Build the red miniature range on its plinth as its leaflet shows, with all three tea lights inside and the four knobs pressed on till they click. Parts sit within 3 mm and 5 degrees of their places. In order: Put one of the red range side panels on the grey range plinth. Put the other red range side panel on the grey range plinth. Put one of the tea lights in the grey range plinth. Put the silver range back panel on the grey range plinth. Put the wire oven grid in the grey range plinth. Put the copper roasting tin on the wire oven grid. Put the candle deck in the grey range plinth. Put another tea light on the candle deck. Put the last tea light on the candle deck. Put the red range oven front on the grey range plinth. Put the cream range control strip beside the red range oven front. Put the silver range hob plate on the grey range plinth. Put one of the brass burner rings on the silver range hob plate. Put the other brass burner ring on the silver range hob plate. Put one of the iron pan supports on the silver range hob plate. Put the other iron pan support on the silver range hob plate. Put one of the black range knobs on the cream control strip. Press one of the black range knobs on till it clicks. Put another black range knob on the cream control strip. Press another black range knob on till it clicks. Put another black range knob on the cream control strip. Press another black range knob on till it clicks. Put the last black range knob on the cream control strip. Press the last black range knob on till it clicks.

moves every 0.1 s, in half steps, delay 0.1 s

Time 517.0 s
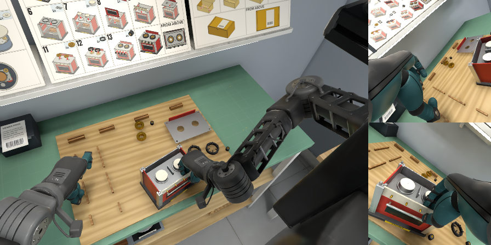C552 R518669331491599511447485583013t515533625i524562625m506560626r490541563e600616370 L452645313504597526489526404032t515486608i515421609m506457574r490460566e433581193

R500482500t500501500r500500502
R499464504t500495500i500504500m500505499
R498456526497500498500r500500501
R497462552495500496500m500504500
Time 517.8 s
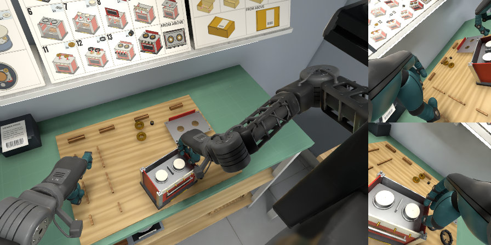C552 R517661349495600505448493585021t515529624i524564625m506565625r490540566e611606375 L452645313504597526489526404032t515486608i515421609m506457574r490460566e433581192

R494506610489504495500
R494512610490504493500
R494522607490504493500
R493528604489504495500
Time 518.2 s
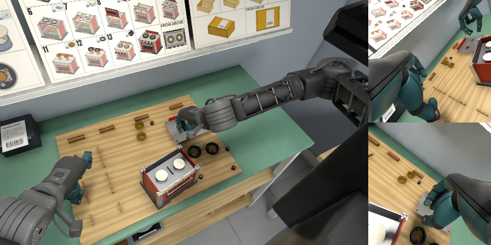C552 R516662371500600498450502586021t515529624i524564625m506565625r490540566e616602376 L452645313504597526489526404032t515486608i515421609m506457574r490460566e433581192

R495536602489504495500e496494502
R496542601489504495500e486496502
R492544599492504494500e480504500
R494546597492504494500e471508499
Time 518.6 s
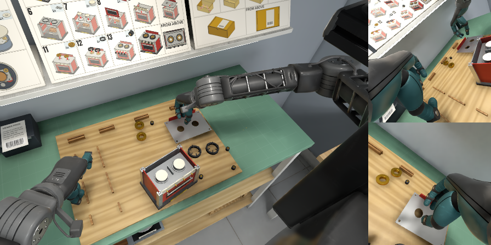C552 R515669389504599490452511587021t515529624i524564625m506565625r490540566e615601376 L452645313504597526489526404032t515486608i515421609m506457574r490460566e433581192

R494546592491502496500e463508500
R495544585491502496500
R499542556495502496500
R500536524498502499500
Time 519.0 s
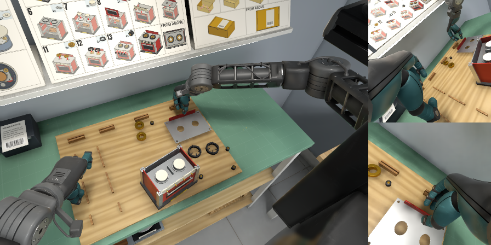C552 R514679410509598482455520587021t515529624i524564625m506565625r490540566e607604376 L452645313504597526489526404032t515486608i515421609m506457574r490460566e433581193

R502524504
hold
hold
hold
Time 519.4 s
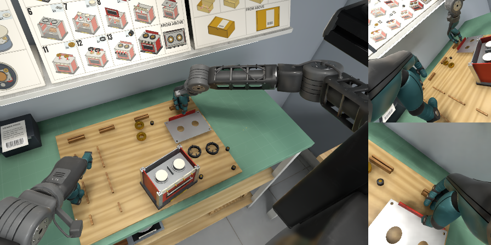C552 R514683411509598482455520587021t515529624i524564625m506565625r490540566e606605375 L452645313504597526489526404032t515486608i515421609m506457574r490460566e433581192

hold
R502512497
R503522492501500498500
R503526492
R502522494
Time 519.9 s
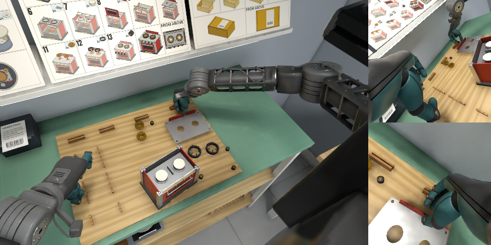C552 R515686410510598483455520587021t515529624i524564625m506565625r490540566e606607375 L452645313504597526489526404032t515486608i515421609m506457574r490460566e433581192

R502518497
R501516496
R500510497
hold
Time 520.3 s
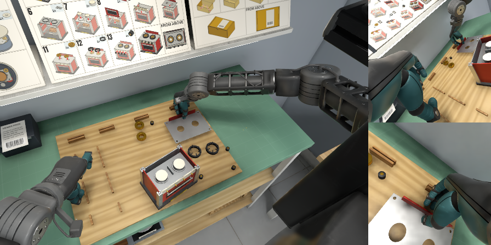C552 R515690409510598483455520587021t515529624i524564625m506565625r490540566e606608374 L452645313504597526489526404032t515486608i515421609m506457574r490460566e433581192

hold
Rt500506500i500495500m500495500
hold
Rt500505500i500495500m500495500
Rt500505500i500495500m500495500
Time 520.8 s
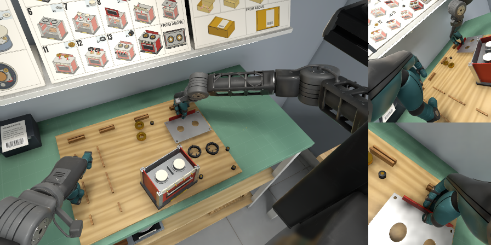C552 R515690409510598483455520587010t515534624i524560625m506560625r490540566e606608374 L452645313504597526489526404032t515486608i515421609m506457574r490460566e433581192

Rt500505500i500495500m500495500
Rt500505500i500494500m500494500
Rt500500499i500494500m500494500
Rt500505498i499498499m500498499
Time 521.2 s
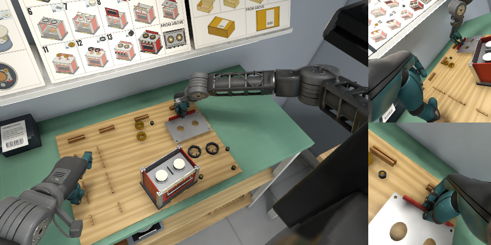C552 R515690409509598483455520587002t515537625i525554626m506554626r490540566e606608374 L452645313504597526489526404032t515486608i515421609m506457574r490460566e433581192

Rt501513496i498496498m499496497r500500498
Rt502520493i498495497m499495496r500500497
Rt502519493i498493497m499493496r500500497
Rt502519493i498491496m500491496r500500497
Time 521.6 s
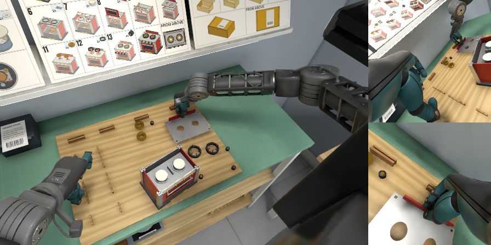C552 R515690409510598483455520587000t515540624i524554625m506554625r490540563e606608374 L452645313504597526489526404032t515486608i515421609m506457574r490460566e433581192

Rt502518493r500500497
Rr500500497
Rr500500497
R500490500
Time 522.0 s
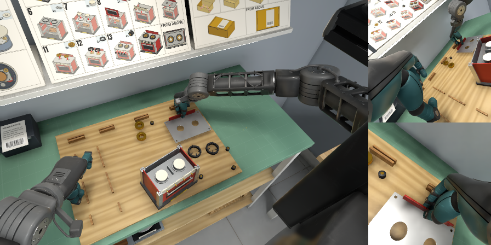C552 R515690409509598483455520587000t515539624i524554625m507554625r490540559e606608374 L452645313504597526489526404032t515486608i515421609m506457574r490460566e433581192

R500474500r500501498
R498460499
R498450496
R495440484498498499500i498492497r500501499e507472510
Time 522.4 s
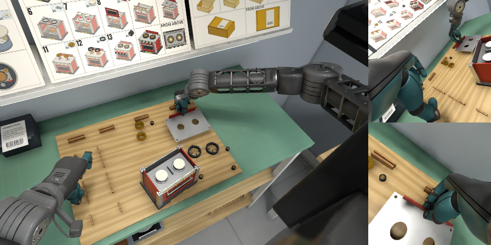C552 R515683409509598483455519587000t515539624i524553625m507554625r490541557e608606375 L452645313504597526489526404032t515486608i515421609m506457574r490460566e433581192

R490428470497494498500e506464512
R483416455497492498500
R482410447497492498500m499491495r500501499
R480414436495492496500
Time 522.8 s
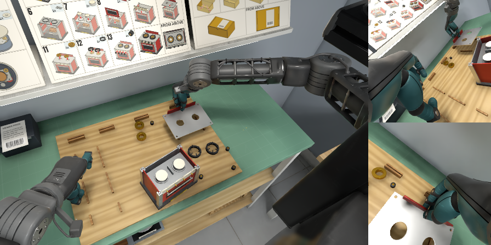C552 R512667400511598482452521585000t515539624i523554625m507554625r490542556e609599377 L452645313504597526489526404032t515486608i515421609m506457574r490460566e433581192

R477426423495492496500
R469444410495492496500
R469466400495492496500e467490501
R467482396495492496500e461496499
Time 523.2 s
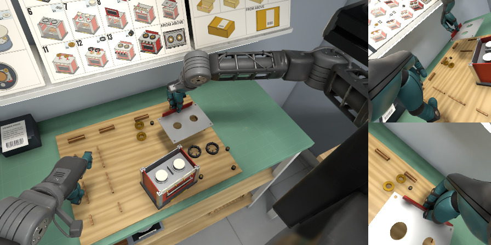C552 R507655383514597480447524582000t515539624i523553625m507554625r490543556e605596378 L452645313504597526489526404032t515486608i515421609m506457574r490460566e433581192

R468492395495492496500e456504495
R466500394494492498500e453508493
R466500391496492499500
R469500400497494498500
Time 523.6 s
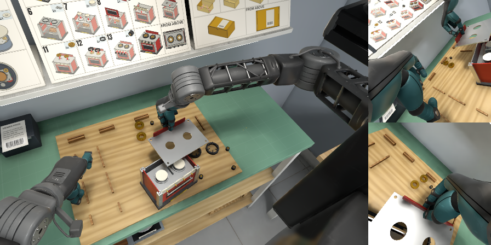C552 R500654361516596479443527578000t515539624i523553625m507554625r490543556e595597377 L452645313504597526489526404032t515486608i515421609m506457574r490460566e433581193

R472502410497494498500
R480510436497496498500
R488520462
R495522486498498499500
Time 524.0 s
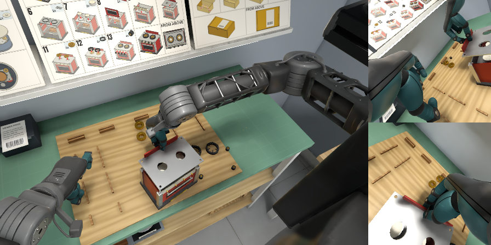C552 R496657347518596478441528576000t515539624i523553625m507554625r490543556e587600374 L452645313504597526489526404032t515486608i515421609m506457574r490460566e433581193

hold
hold
R500498500
hold
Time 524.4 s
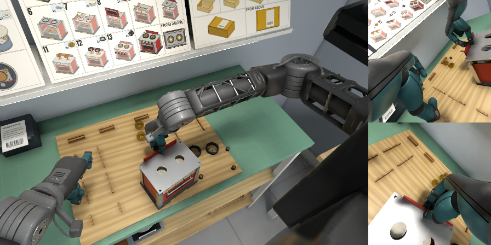C552 R496658346518596478441529575000t515539624i523553625m507554625r490543556e587601374 L452645313504597526489526404032t515486608i515421609m506457574r490460566e433581193

hold
hold
hold
R499502502502502497500
R499508504504504495500t503519493i499493498m498490495
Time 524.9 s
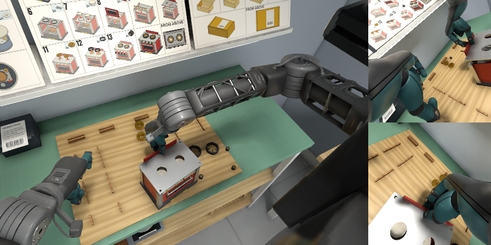C552 R496658346519596478441529576000t515539624i523553625m507554625r490543556e586601374 L452645313504597526489526404032t515486608i515421609m506457574r490460566e433581193

R498510503
R499512502501502498500
R500514500
R500514500
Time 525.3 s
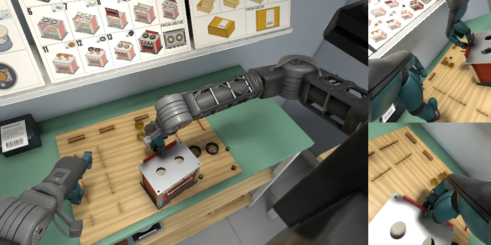C552 R496661347520596480443528577000t515539624i524554626m506554625r490543556e585602373 L452645313504597526489526404032t515486608i515421609m506457574r490460566e433581193

R501508498
hold
R503502500
R502502504
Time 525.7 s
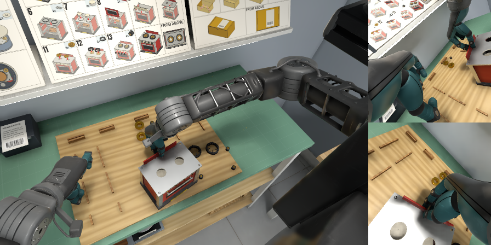C552 R496662347520596479443528577000t515539625i524554626m506554625r490543556e585602373 L452645313504597526489526404032t515486608i515421609m506457574r490460566e433581193

R499500504e499492502
R498500503
R497500500
hold
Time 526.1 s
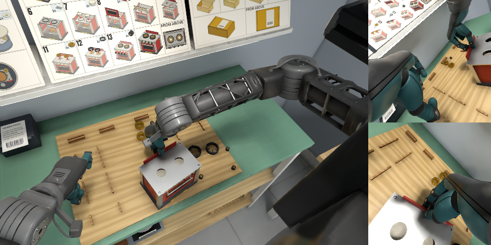C552 R496663347520596479443528577000t515539625i524553626m506554625r490543556e585602373 L452645313504597526489526404032t515486608i515421609m506457574r490460566e433581193

R498500499
R500502500
hold
hold
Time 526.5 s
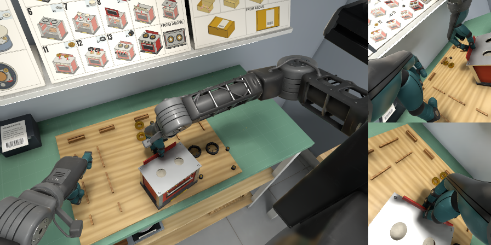C552 R496663347520596480443528577000t515539625i524553626m506554625r490543556e585602373 L452645313504597526489526404032t515486608i515421609m506457574r490460566e433581193

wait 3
R500500500499500502500
hold
R503500500499500502500
Rt501519493i498493497m499491496
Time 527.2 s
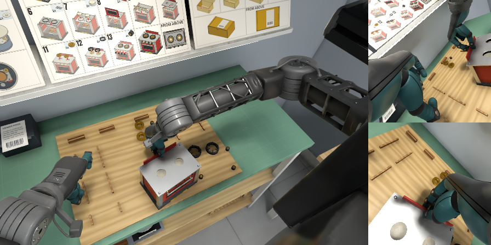C552 R496663347519596479443528577000t515539625i524553626m506554625r490543556e586602373 L452645313504597526489526404032t515486608i515421609m506457574r490460566e433581193

hold
R500500500
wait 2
R500500500t501509497i499496499m500495498
Rt501500500i500499500m500499500
Rt500498500i500502500m500502500
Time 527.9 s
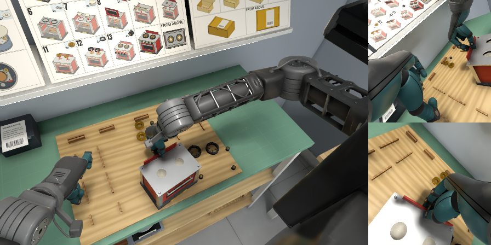C552 R496664347519596479443528577001t515538625i524554626m506554626r490543556e586602373 L452645313504597526489526404032t515486608i515421609m506457574r490460566e433581193

R500500500t500496500i500505500m500504500
Rt500494499i500511500m500508499r500499502
Ri500507500r500499505
Rt500497500i500503500m500504500r500499505
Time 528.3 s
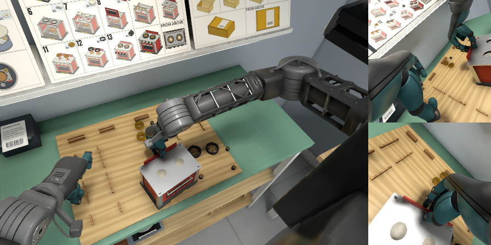C552 R496664347519596479443528577015t515532624i524563626m506561625r490542558e586602373 L452645313504597526489526404032t515486608i515421609m506457574r490460566e433581193

Rm500501500r500499506
Rr500499505
Rt500501500i499499500r500499504
hold
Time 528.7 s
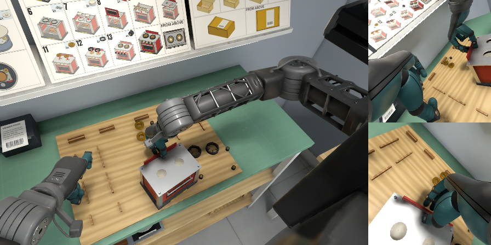C552 R496664347519596479443528577016t515531625i524562626m506562625r490541565e586602373 L452645313504597526489526404032t515486608i515421609m506457574r490460566e433581193

hold
R500482500
R498464503t500494500i500506500m500505501
R486456522502492504500t500482500i500516500m500517501
R475466544504484508500t500481500i500517500m500518500
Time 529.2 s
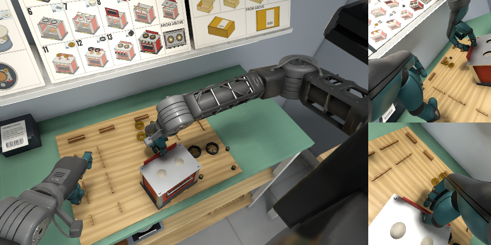C552 R495659347519596479442528577022t515528625i523565626m506566626r490540566e586600374 L452645313504597526489526404032t515486608i515421609m506457574r490460566e433581193

R465496561508476513500i500513499
R459530569511470515500e510502503
R460558572511468515500e510512500
R460566572511468515500
